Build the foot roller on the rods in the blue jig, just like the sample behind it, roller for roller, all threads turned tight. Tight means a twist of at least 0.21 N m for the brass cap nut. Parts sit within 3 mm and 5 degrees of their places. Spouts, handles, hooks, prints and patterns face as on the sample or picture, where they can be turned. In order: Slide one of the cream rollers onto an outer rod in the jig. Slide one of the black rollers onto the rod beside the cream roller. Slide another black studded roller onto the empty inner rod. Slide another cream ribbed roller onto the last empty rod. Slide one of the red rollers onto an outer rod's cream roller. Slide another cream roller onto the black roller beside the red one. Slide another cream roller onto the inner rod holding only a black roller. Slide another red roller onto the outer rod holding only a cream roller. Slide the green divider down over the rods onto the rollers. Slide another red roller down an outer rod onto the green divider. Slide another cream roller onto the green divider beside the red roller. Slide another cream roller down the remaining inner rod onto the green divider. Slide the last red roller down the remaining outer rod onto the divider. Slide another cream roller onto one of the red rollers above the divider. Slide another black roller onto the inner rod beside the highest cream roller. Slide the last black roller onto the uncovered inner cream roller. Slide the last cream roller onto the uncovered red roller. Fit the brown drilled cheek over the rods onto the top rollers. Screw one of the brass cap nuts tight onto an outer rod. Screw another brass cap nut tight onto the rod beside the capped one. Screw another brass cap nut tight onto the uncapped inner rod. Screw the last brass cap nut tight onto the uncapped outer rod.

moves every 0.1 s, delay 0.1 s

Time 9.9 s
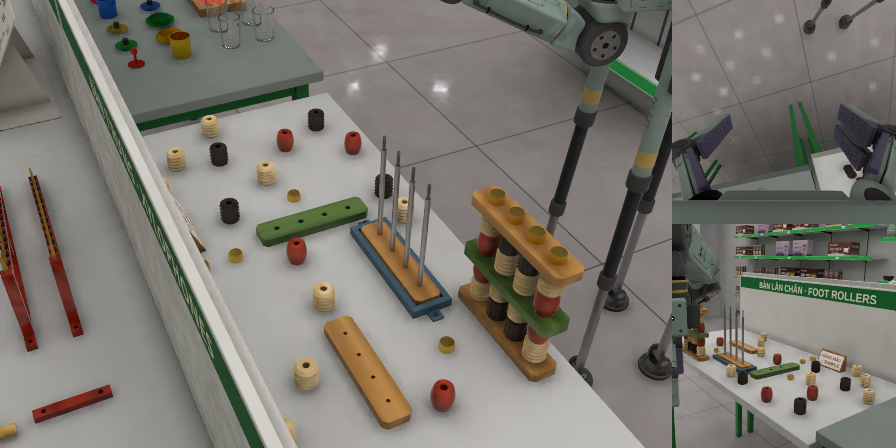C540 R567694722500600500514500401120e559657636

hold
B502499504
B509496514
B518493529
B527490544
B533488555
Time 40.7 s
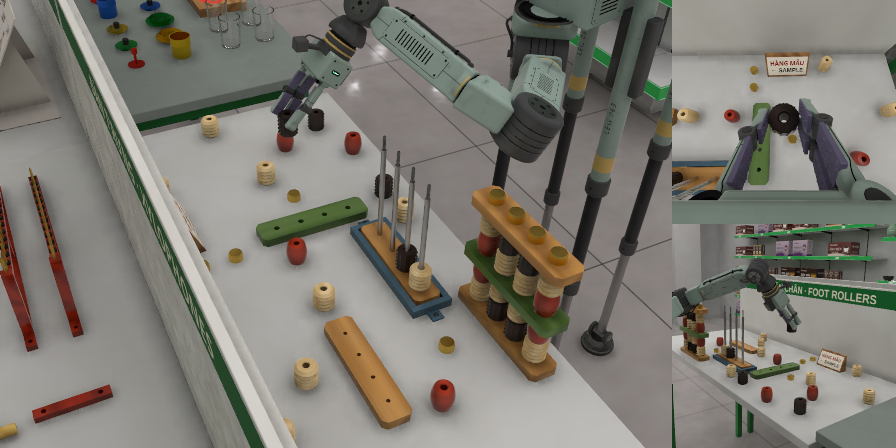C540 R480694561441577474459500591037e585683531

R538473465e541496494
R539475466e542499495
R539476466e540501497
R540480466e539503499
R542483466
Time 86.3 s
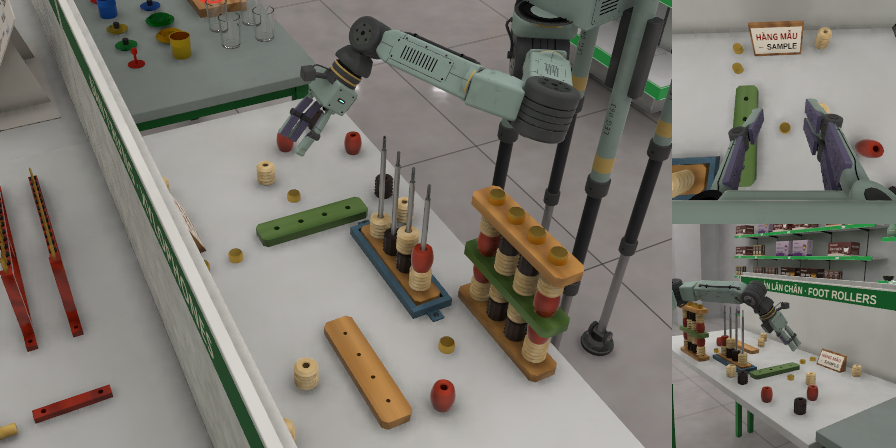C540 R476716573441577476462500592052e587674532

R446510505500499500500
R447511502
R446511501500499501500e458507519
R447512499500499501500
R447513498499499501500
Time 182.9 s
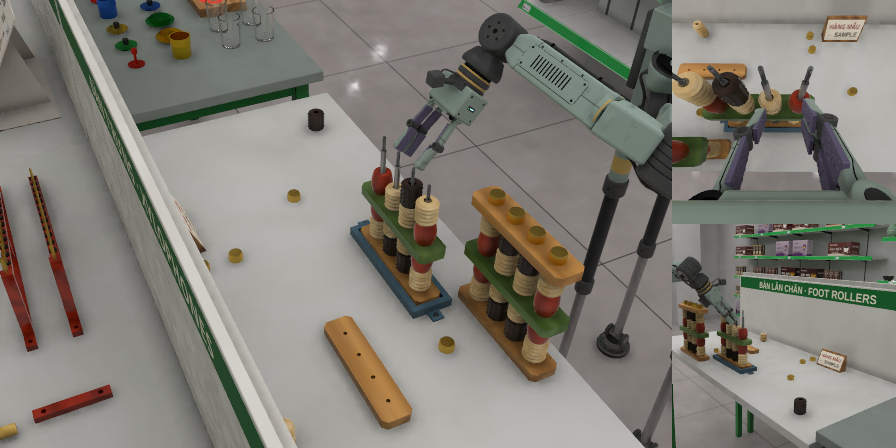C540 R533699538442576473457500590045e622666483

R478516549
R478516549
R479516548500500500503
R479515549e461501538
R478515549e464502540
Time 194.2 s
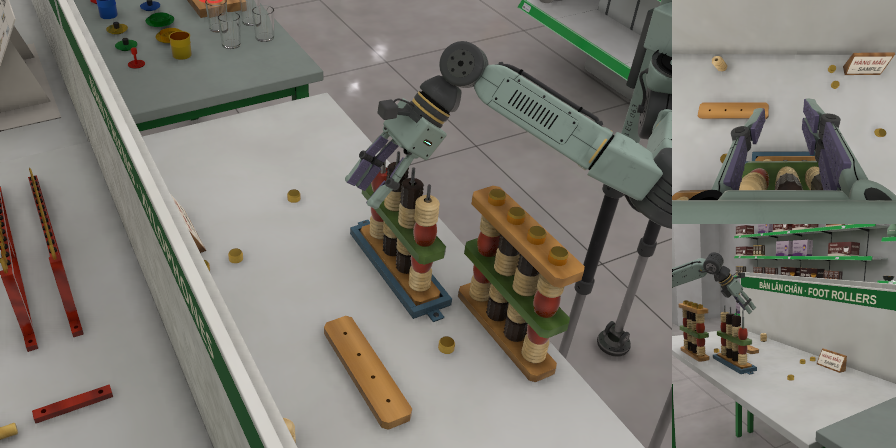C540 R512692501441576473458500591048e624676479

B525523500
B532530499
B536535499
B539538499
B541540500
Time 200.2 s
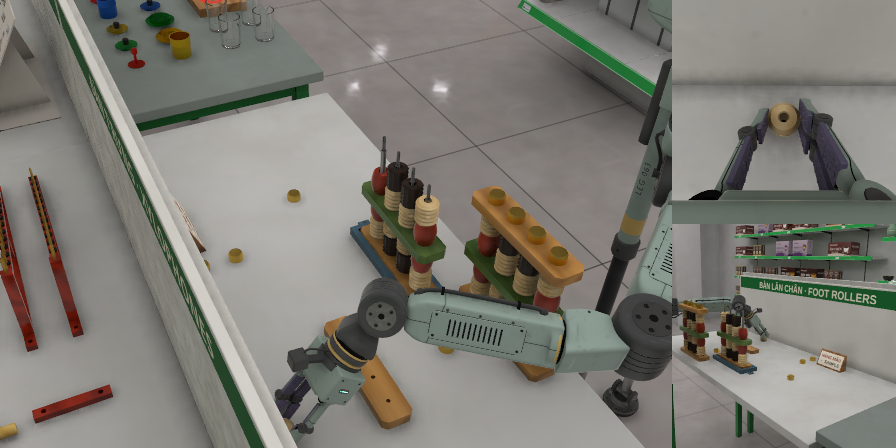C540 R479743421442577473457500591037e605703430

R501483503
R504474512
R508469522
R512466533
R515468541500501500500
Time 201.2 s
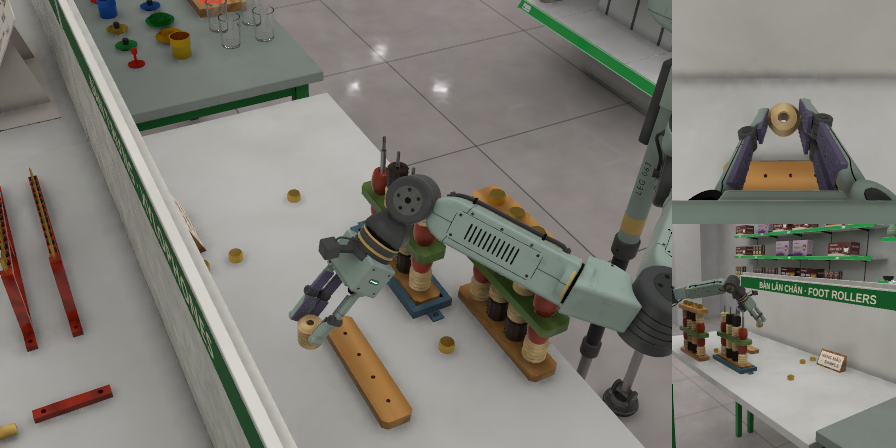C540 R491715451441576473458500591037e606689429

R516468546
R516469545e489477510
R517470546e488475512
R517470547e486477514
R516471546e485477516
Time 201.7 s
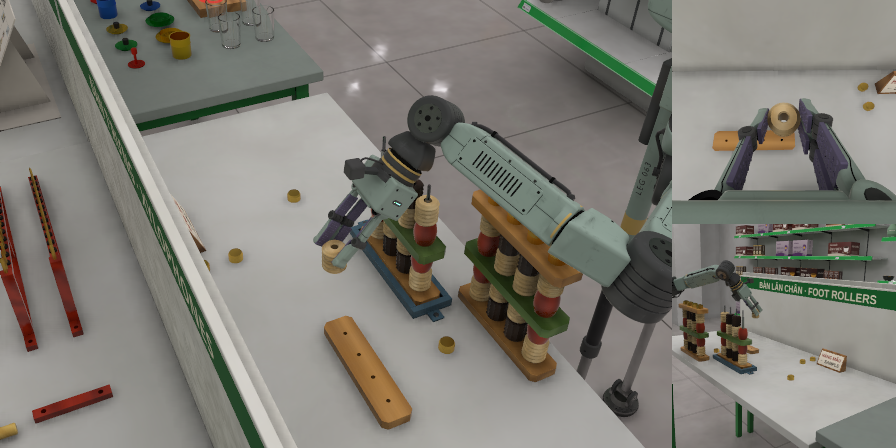C540 R500698475441576473459500591037e601677433

R516472547e484477518
R517473548e483478520
R517476550e482478523
R517478550e482478525
R518480551e481479528
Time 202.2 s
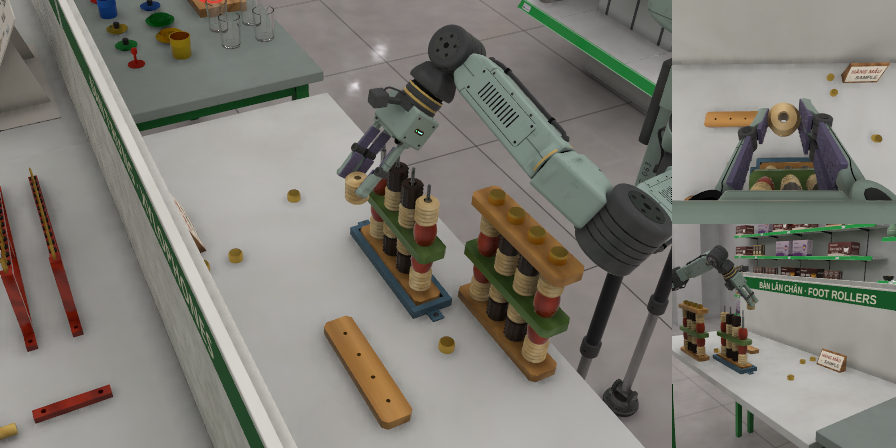C540 R509684501441576474459500591037e593665443

R518483551e481480530
R517488551e481481533
R516492549e482484533
R514497542500499500500e485488530
R511500534
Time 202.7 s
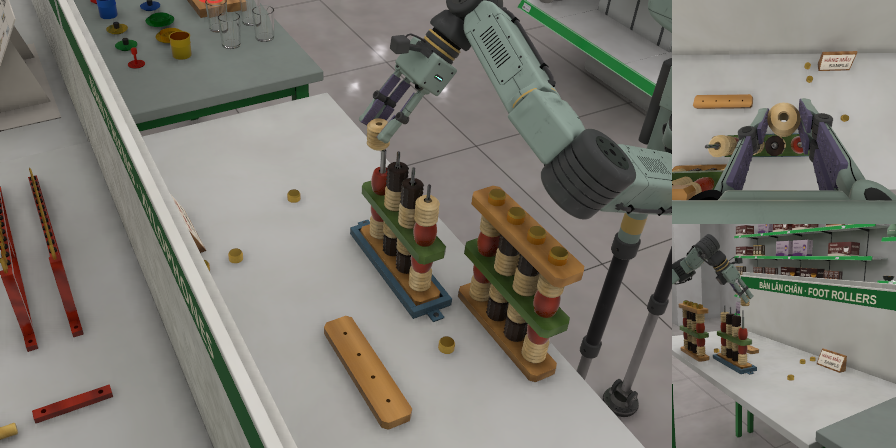C540 R518677527441576473459500591037e583655459

R507502523
R504503514
R502502506
hold
hold
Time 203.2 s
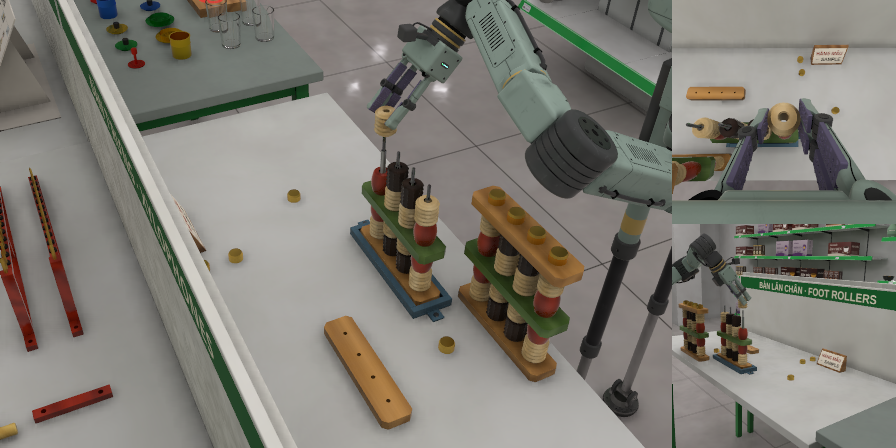C540 R521678536442576473458500591037e579653468

hold
hold
R500508500500499500500
R499516500
R499523500
R500528499
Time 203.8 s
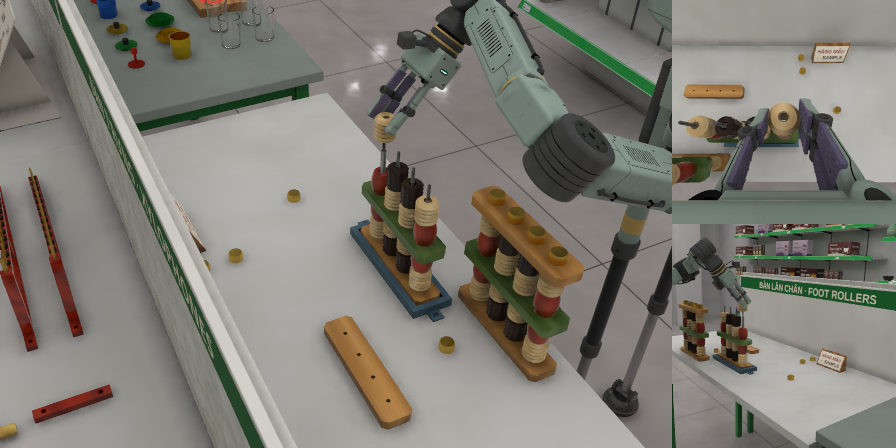C540 R521682536442576472457500590037e578654468

R501532500
R500533500e497512495
R500526501
R500518500501500499510
R501509501501500500505
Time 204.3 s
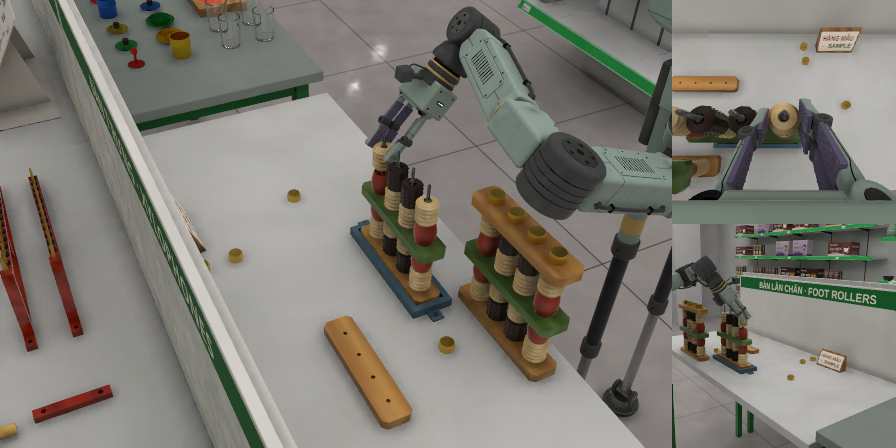C540 R521697536442576472457500590037e576660466

R500503500500500500500
hold
hold
hold
R506496503
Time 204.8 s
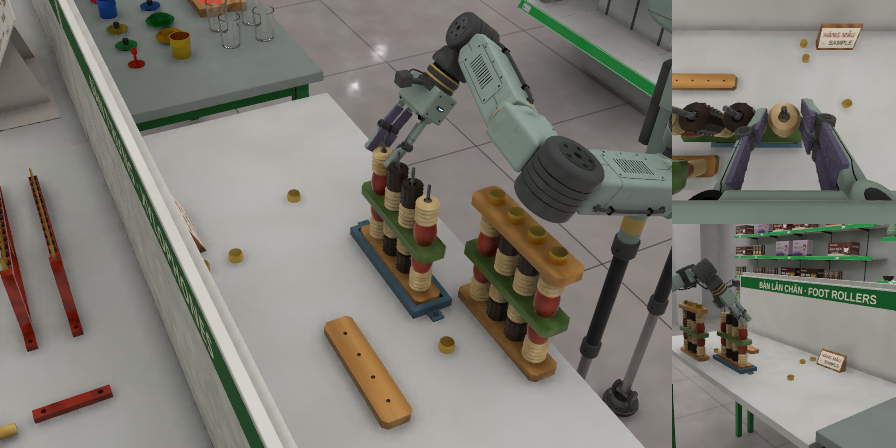C540 R521699536442577473457500590042e576661465

R513492506
R519487508
R520486509
R513485506500499499500
R503485501501497498503
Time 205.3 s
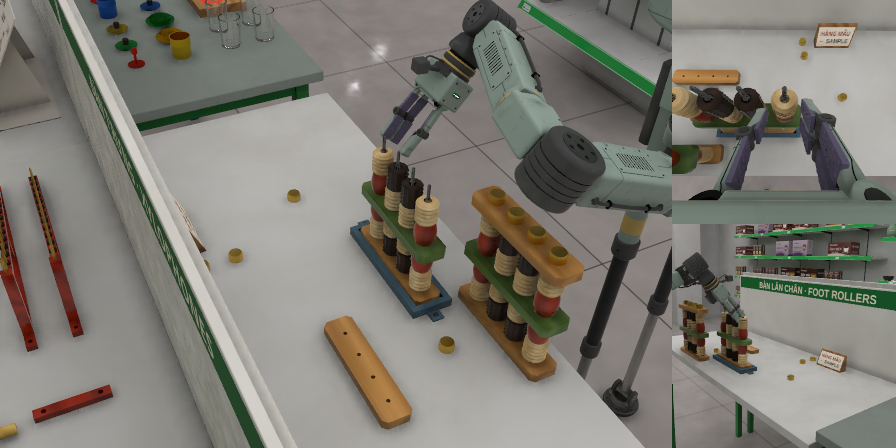C540 R529694540442577473457500590042e576659467

R489481494502494496500
R477477488503491495505e501491506
R471476482504488494500e501491506
R470477477504486493500e500494506
R474485470505485493503e500498502
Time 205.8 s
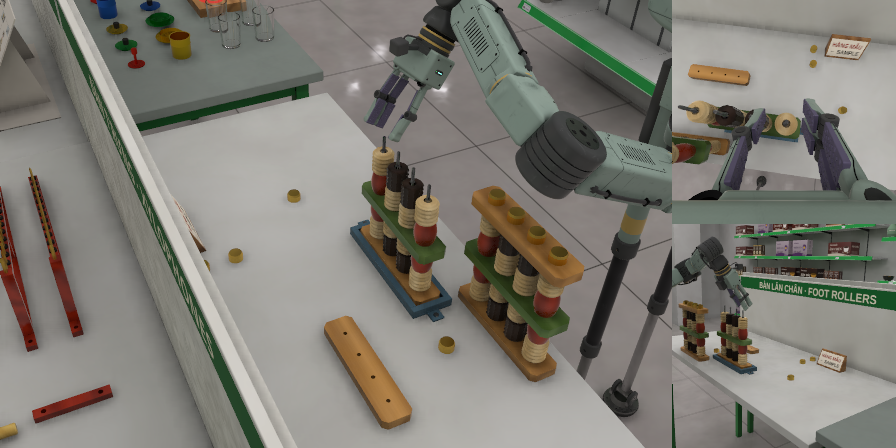C540 R519682534454583469444500583047e576655470

R478493464506484494505e501502496
R484504459506484494500e503507488
R488511456506484495500
R492516456506483495500e509506480
R496520457506483496504e513501479
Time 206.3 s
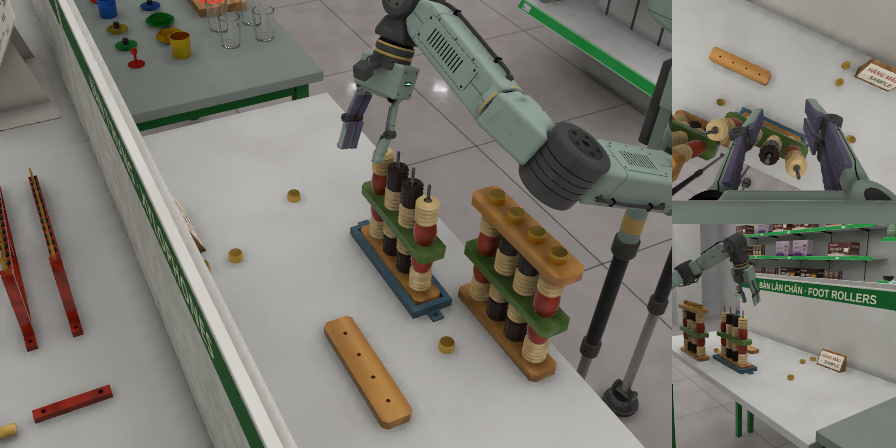C540 R510683514474591468422500562052e577657467

R498523459506483497500e512505479
R499526462506483497503e508514479
R500530463506483497500e507515480
R501530465506483497500e512507481
R501531465506482498500e513507481
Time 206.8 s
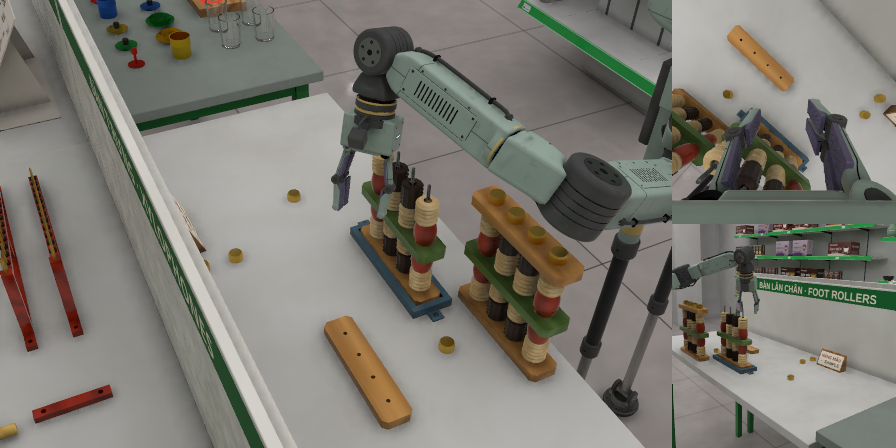C540 R509696493490596473406500535058e582661456

R501530466507482498504e511513481
R502532467507483499500e510519480
R502532468506483499503e511521481
R503532469506483500500e510521482
R503533468507482500500e513522481
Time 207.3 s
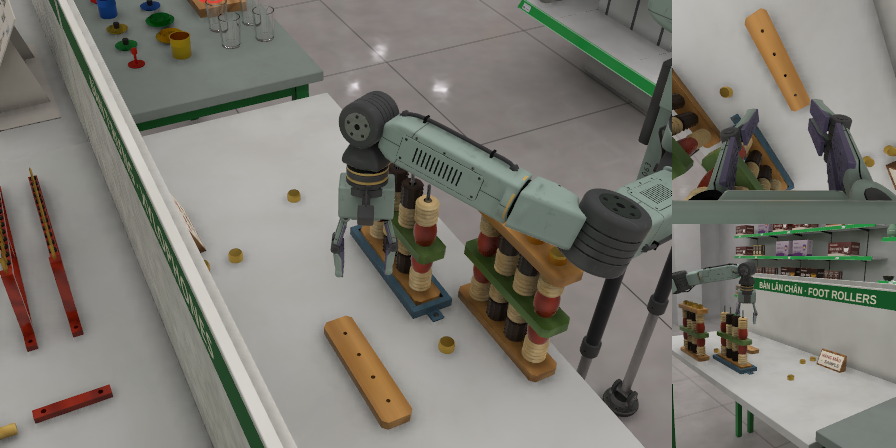C540 R510713475500599483400500503064e588669446

R503533469507482501500e514521482
R503533469506482501503e515521483
R503531472505484501500e514521485
R503530473505485502500e514520486
R503526478504487502500e512516489
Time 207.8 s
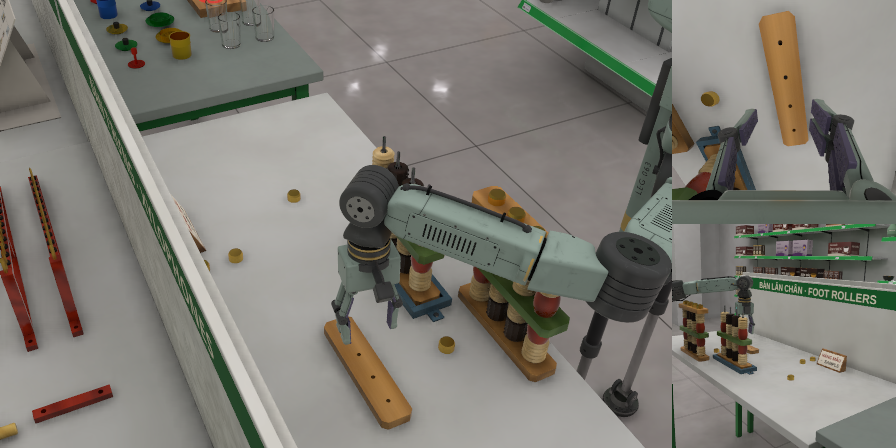C540 R511731459502600495404500471067e595680436

R502519483503490501500
R501512489502493501500
R501508493502496501500
R501504497
R500501499
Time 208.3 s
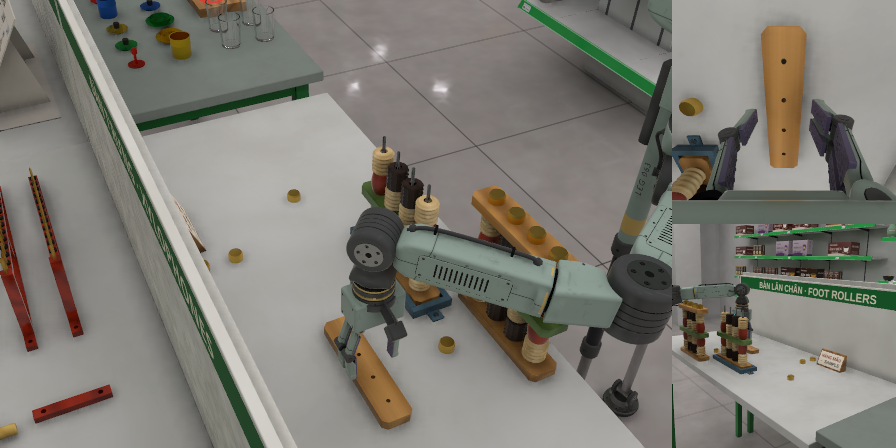C540 R512739452500600501410500457067e600687432

hold
R500500500
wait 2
R500505501
R500510501
R500516500
R500519500
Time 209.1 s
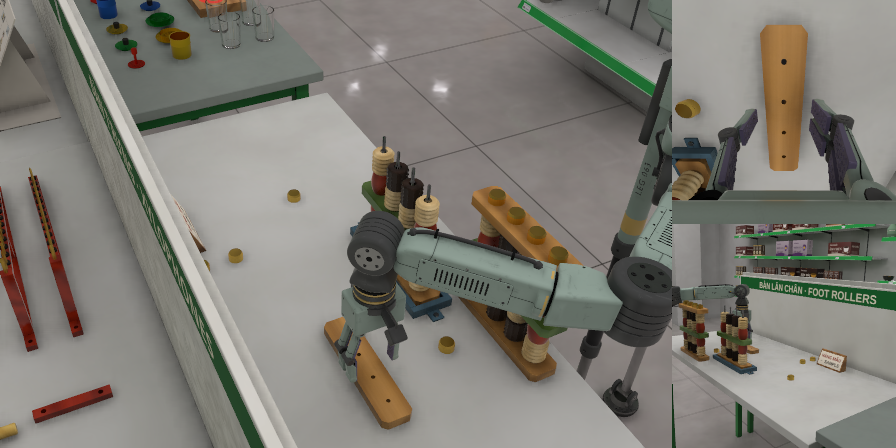C540 R512741452500600500409500458067e600688432

R500516501
R500509500
R500504500
hold
hold
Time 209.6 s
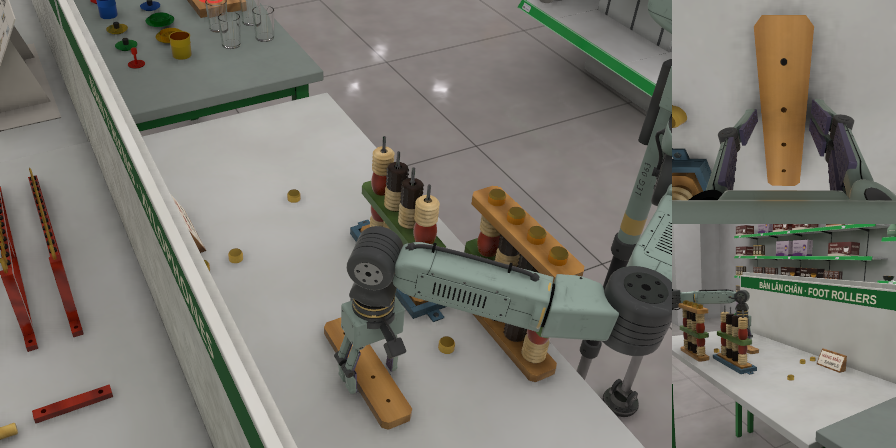C540 R512748452500600500409500458068e600692432

R500499500500500500460
R500499500500500500460
R500500500500500500460
R500500500500500500460
R500500500500500500460
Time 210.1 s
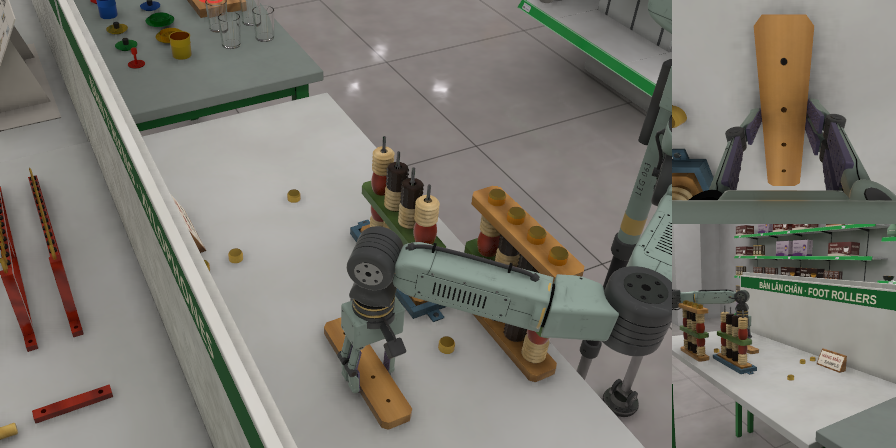C540 R512747452500600500409500458054e600692432

R500500500500500500490
R500500500500500500490
R500500500500500500490
R500499500
R500493500e501492500
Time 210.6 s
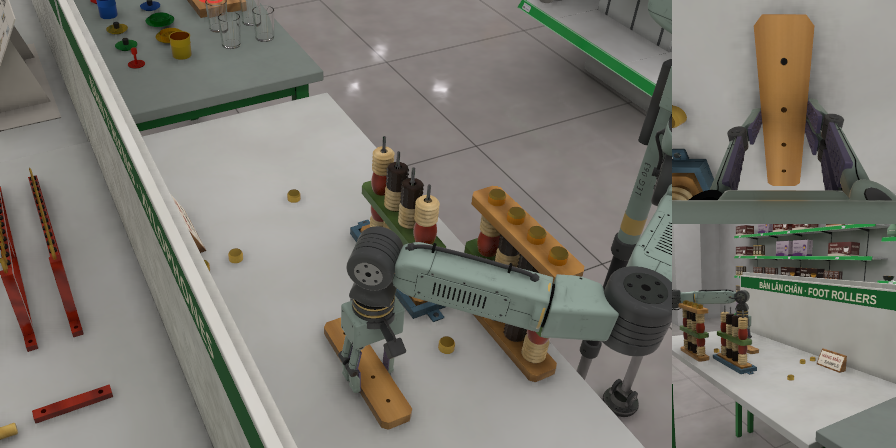C540 R512747452500600500409500458053e600692432

R501484502
R502471507
R503461513
R505457521
R506456527e496476506
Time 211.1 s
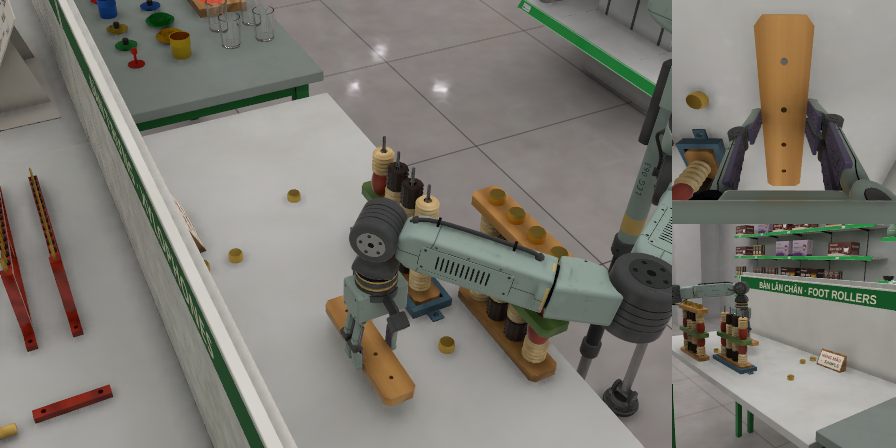C540 R513734456500600500409500458053e600686432

R507455530e496475507
R508454531e495474509
R507456530e495476510
R507455531e493476512
R507456530e492477513
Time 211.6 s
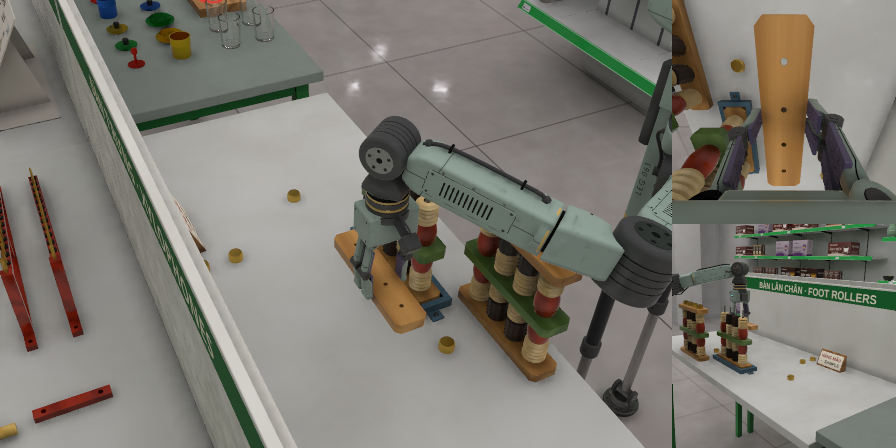C540 R517708473500600500409500458053e597671438

R508457532500501500500e491477515
R508458533e492477516
R509461535e491477518
R511464538e492478518
R512469541e491481519
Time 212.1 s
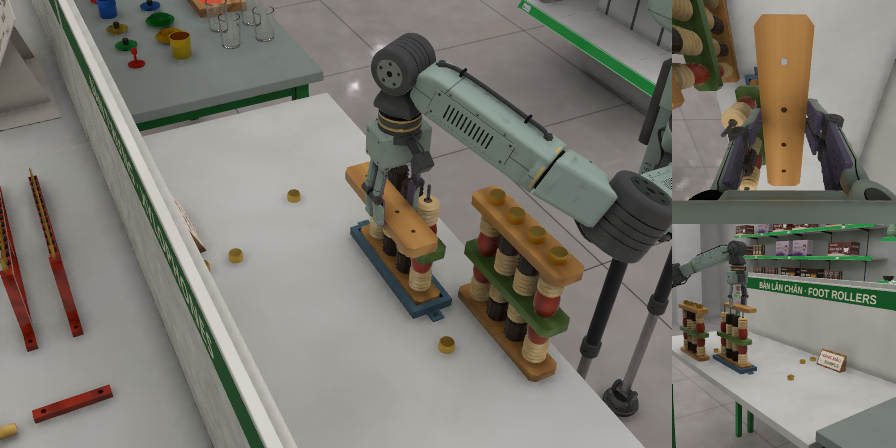C540 R522688490500600500409500458053e594661444

R513477543e491484518
R513486543e491488516
R511497536e493493512
R509503528
R506505518501499499500
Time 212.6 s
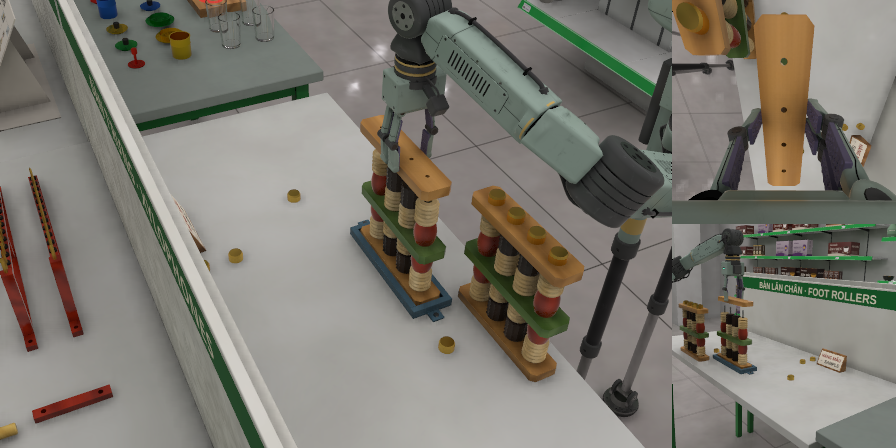C540 R528680511499600499409499458053e590653453

R504504510
R502502504
hold
R500500500
hold
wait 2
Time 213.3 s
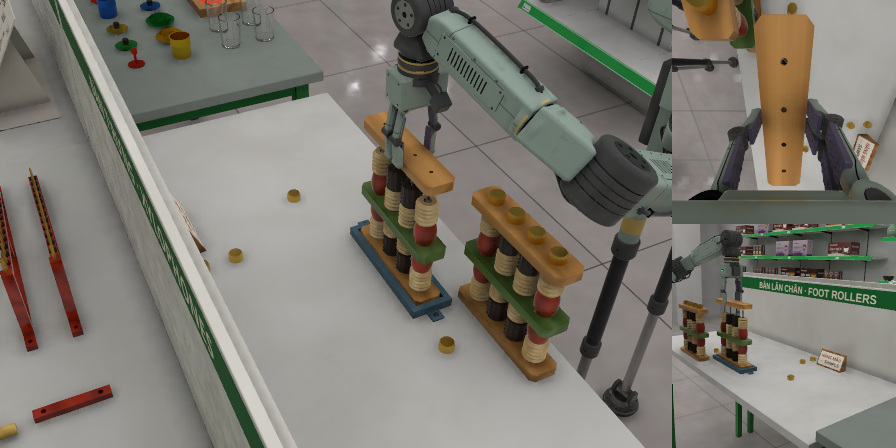C540 R530682515500600500409500458053e588654454

R500500500
R500503501
R500504501
R500504500
R500504500
R500504500
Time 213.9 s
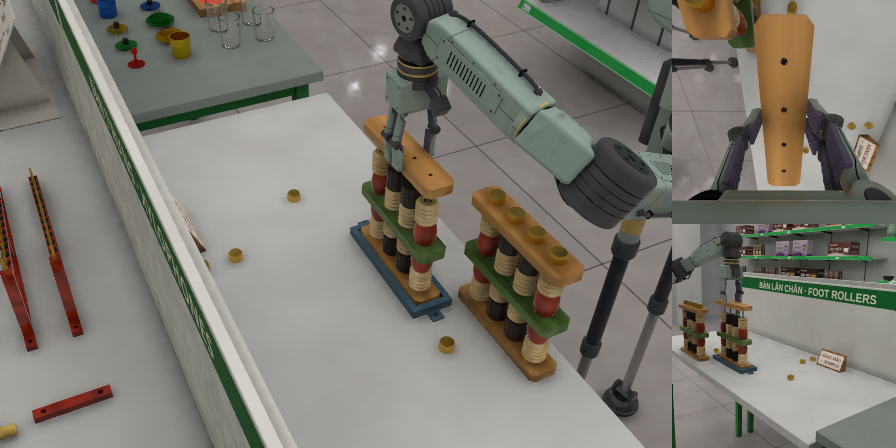C540 R530684515500600500409500458053e588654454

R500505500
R500505500
R500505500
R500505500
R500505500
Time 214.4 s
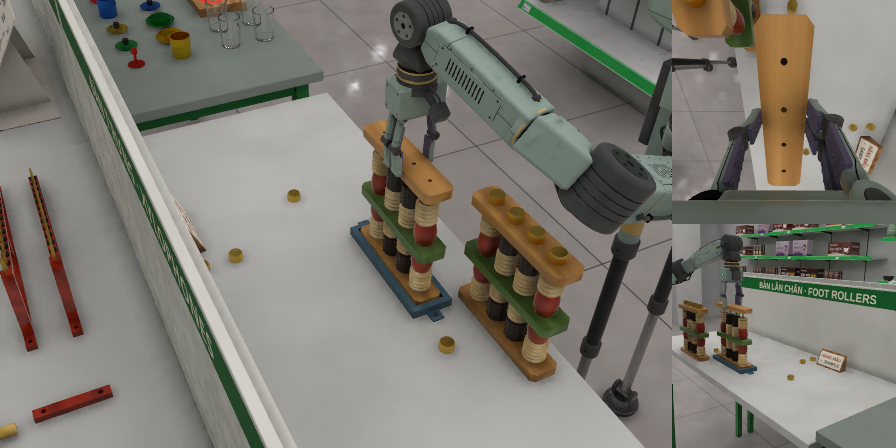C540 R530687515500600500409500458053e588656453

R500505500
R500505500
R500506500
R500506500e502499498
R500505500e502499498
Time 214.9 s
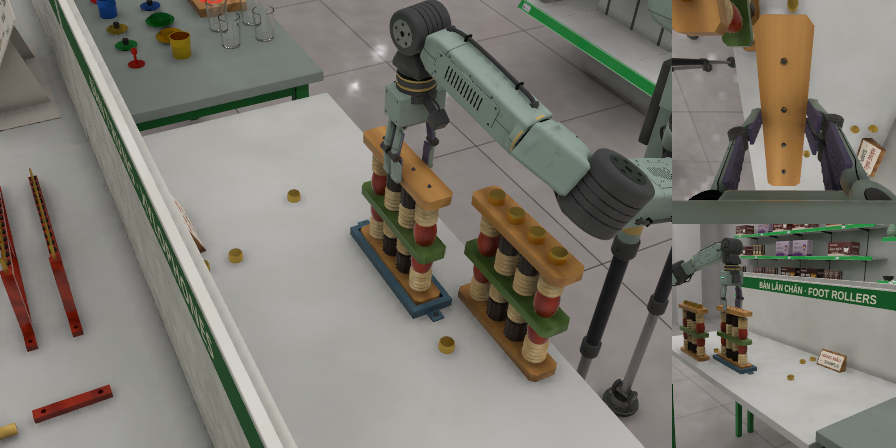C540 R530690515500600500409500457053e588658452

R500503500
R500502500
hold
hold
R500500500499500500512
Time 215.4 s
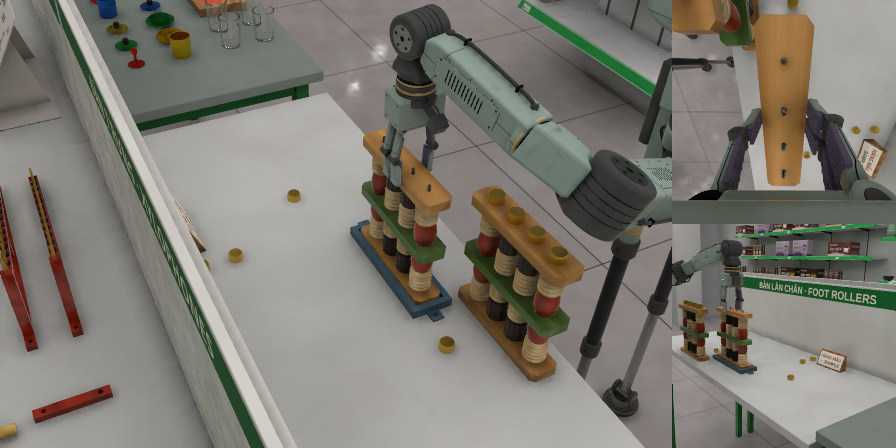C540 R530691515500600500409500458053e588658452

hold
hold
hold
R500498500
R500491500
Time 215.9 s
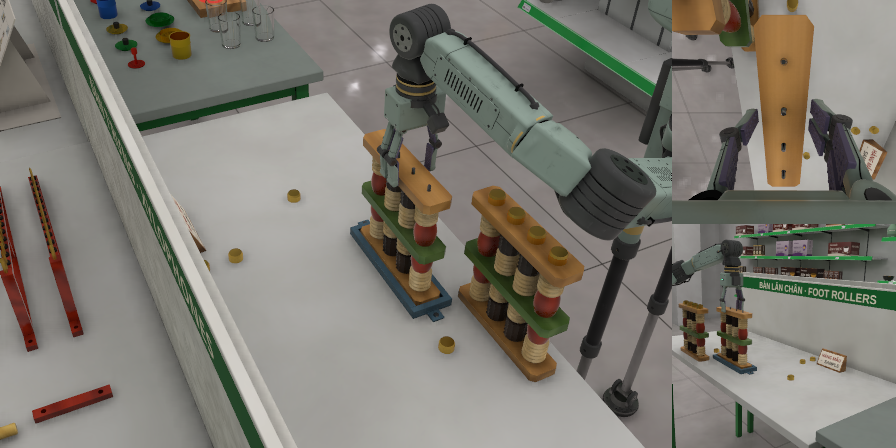C540 R529691515500600500409500457065e588657452

R500484500
R501479500
R501477498500499500500
R501484491500493500500
R502492481500486500496e514493492
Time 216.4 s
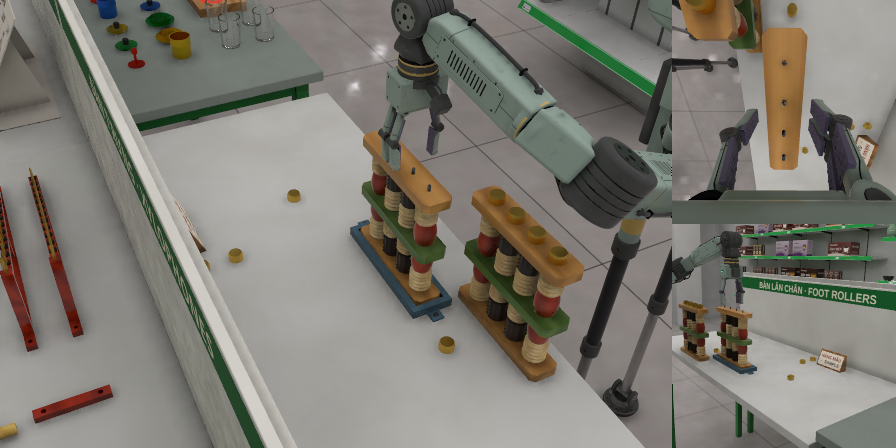C540 R530682514500600500410500456065e588654454

R504499466500477500500e523494482
R506501455500468500494e530495477
R507502447500462500500e534495476
R508503446500460500497e535496478
R509510448500456500500e535497479
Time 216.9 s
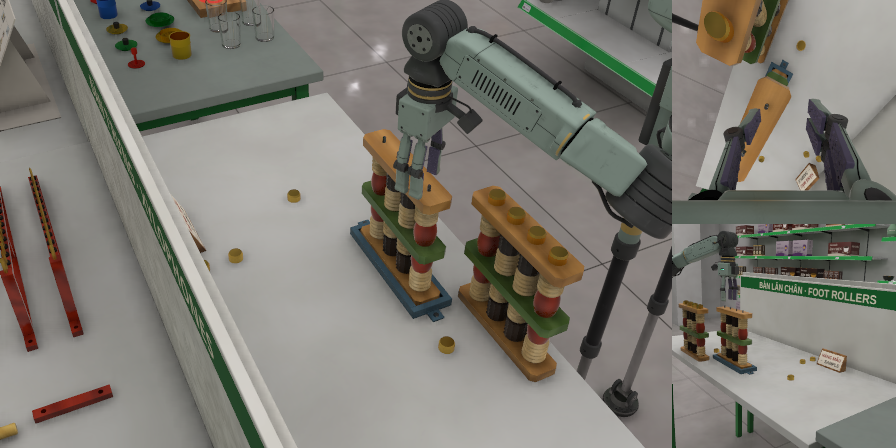C540 R533682490500600500452500412056e604651443

R509519453500453500497e532502480
R510529461500452500500e524514479
R510537471500452500497
R510545478499451500500
R511550484499451500497e516520484
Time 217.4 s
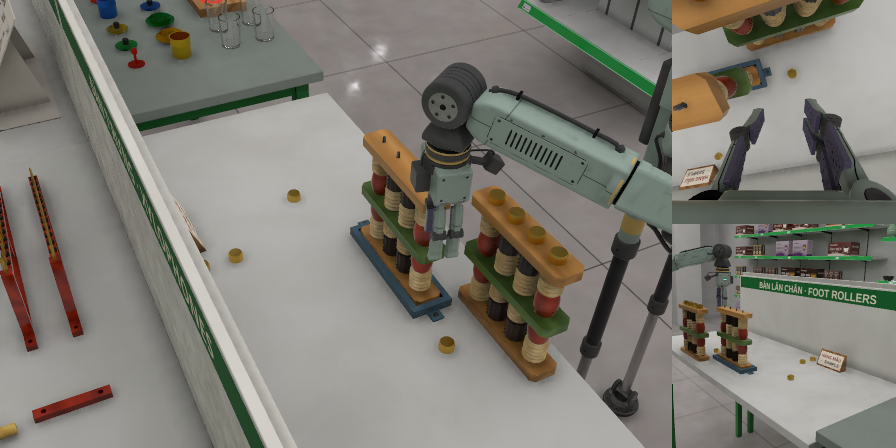C540 R538696472500600500529500404050e616655434

R511553491500453500500
R510555495501455500497
R510553498500458500500
R509551500500461500500e505525490
R508544501500467500500e503525491
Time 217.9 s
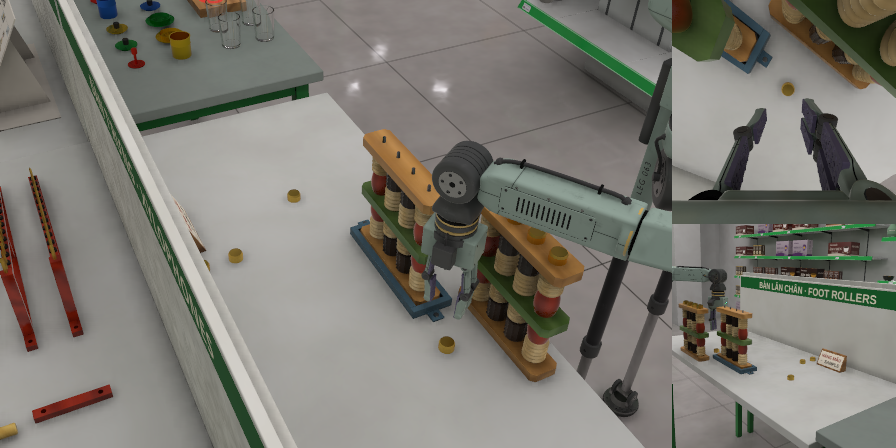C540 R543724468500600500590500456045e623664427

R506535502500474500500
R504522502500483500500
R502513501500490500500
R501506500
hold
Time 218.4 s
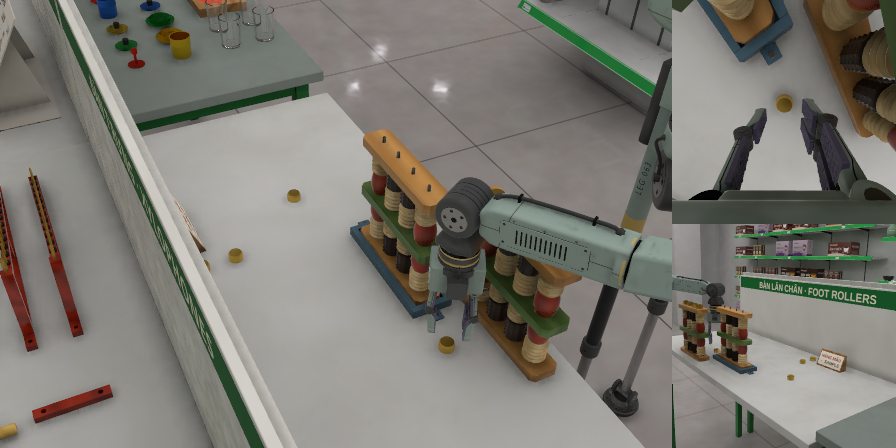C540 R545738468500600500600500491045e624672425

hold
hold
hold
Re500493502
Re501483505
Re502476507
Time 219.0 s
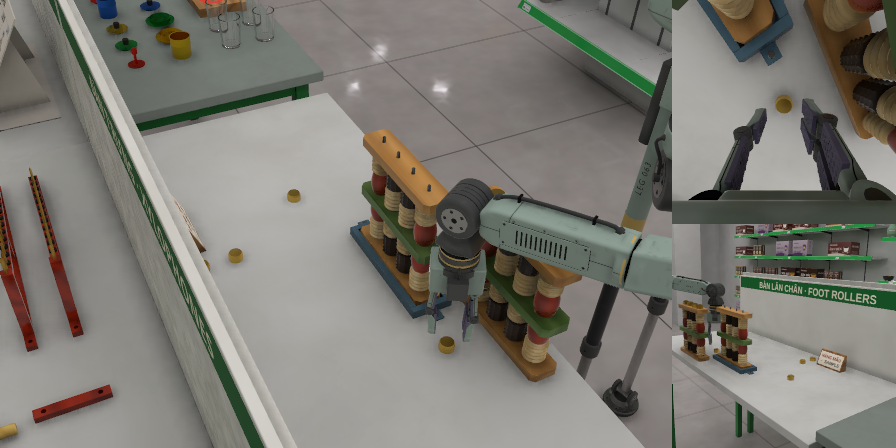C540 R546738469500600500600500491045e624671425

R500500500e501479507
Re500489504
hold
hold
R500506500e500507497
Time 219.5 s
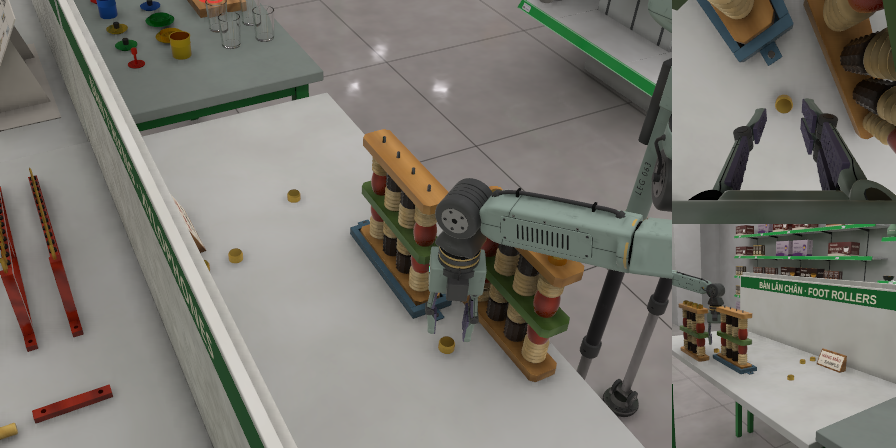C540 R546739469500600500600500491045e624663427

R500512500500499501500e499516495
R500519501e498523493
R500521500e497519495
R500518500e497513497
R500511500
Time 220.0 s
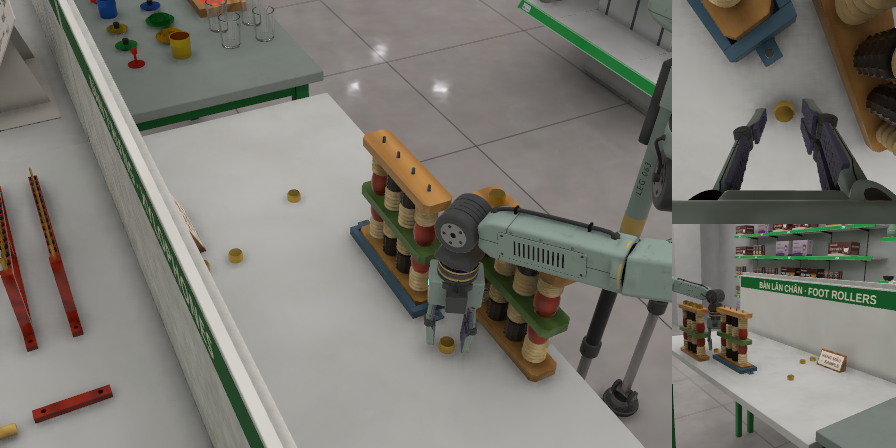C540 R546747469500600500600500491045e624670425

R500505500
hold
hold
R500500500501500500460
R500500500501500500460
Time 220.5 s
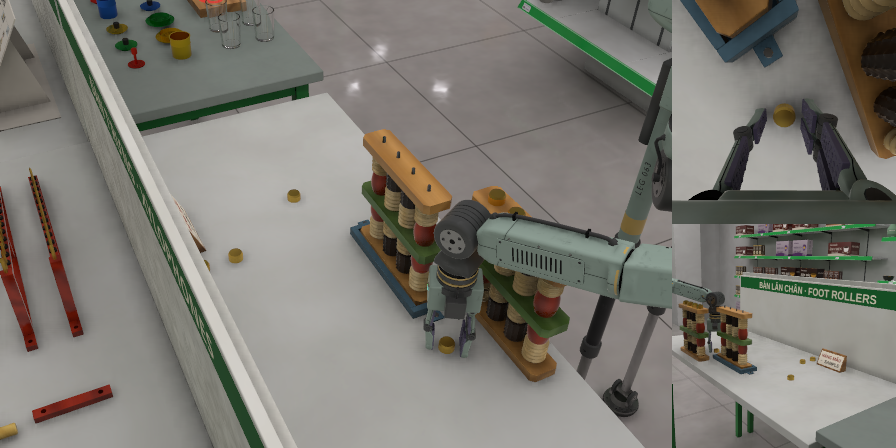C540 R546749469499600500600501491045e623672425

R500500500500500500460
R500500500500500500462
hold
R500500500
hold
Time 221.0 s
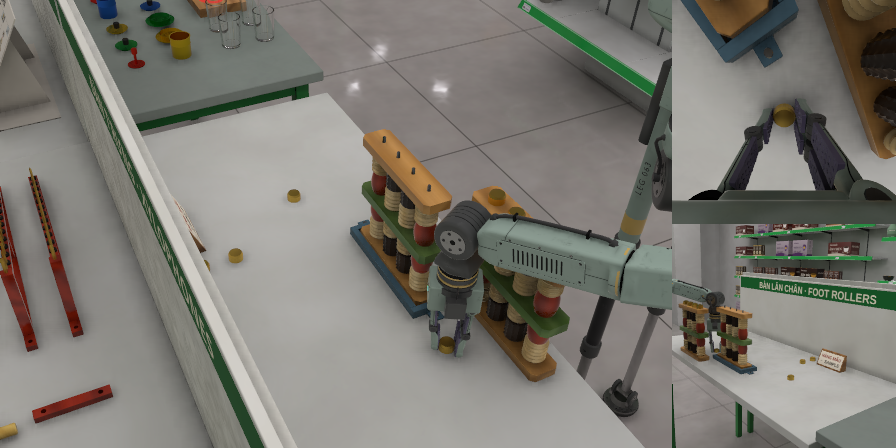C540 R546749469499600500600501491026e624673424

hold
R500499500
R500492500
R500483499500499500500
R502471497500496500500
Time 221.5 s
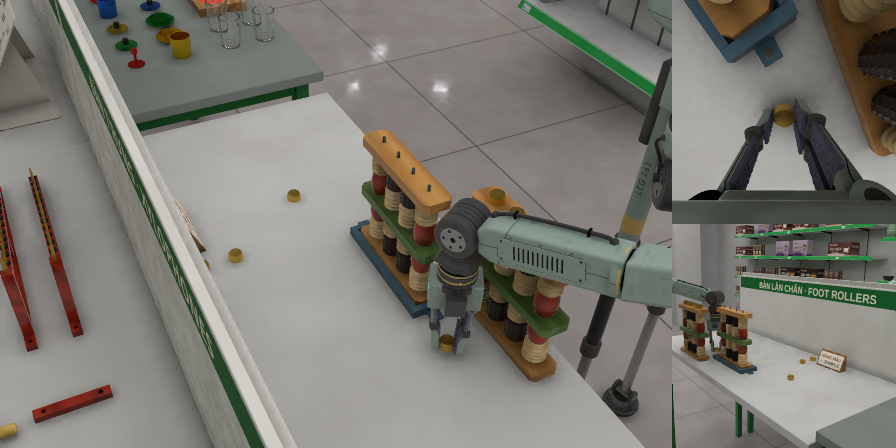C540 R546746469499600500600501492026e624672424

R504460495500492500500
R507451492500488499500e513487501
R509448489500485499500e514487501
R508447491500483499500e512483503
R506447496500484500500e505489503
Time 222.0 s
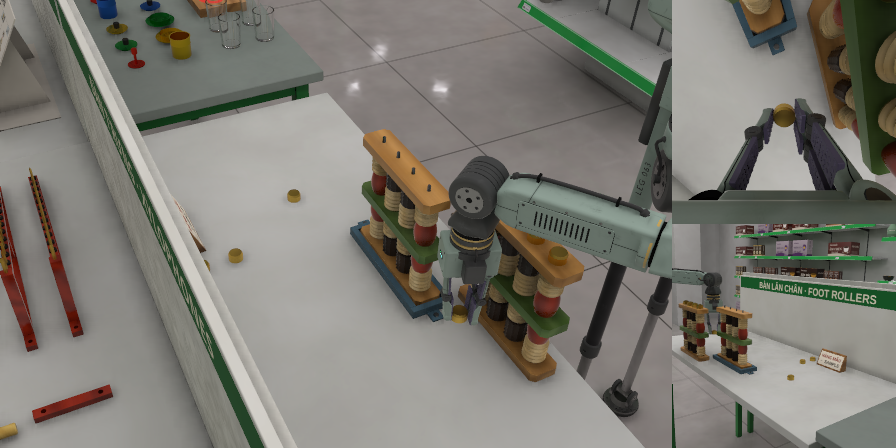C540 R549723465499600500599501511026e630665425

R503447506500487500500e497487506
R499450515500490499500
R495454525500494499500
R492458534
R489464538
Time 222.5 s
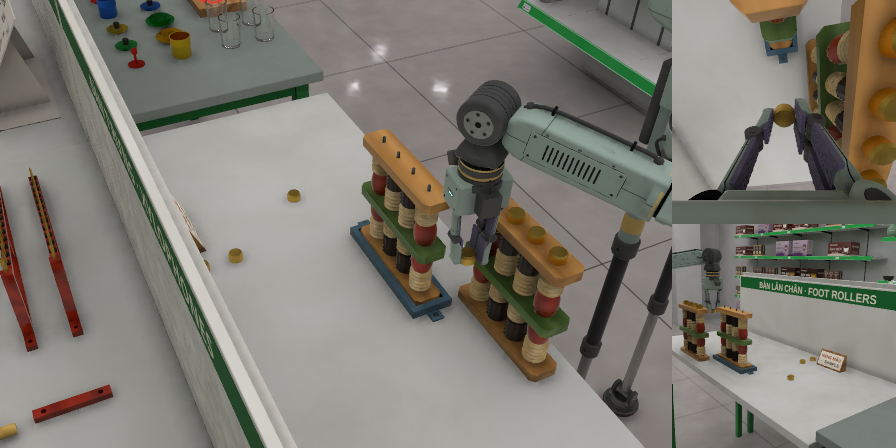C540 R549696472500600500596500530026e628655430

R486469541500500500500e466490518
R483475543500498500500e463493520
R482484540500497500500
R483491535500496500500
R486498527500496501500
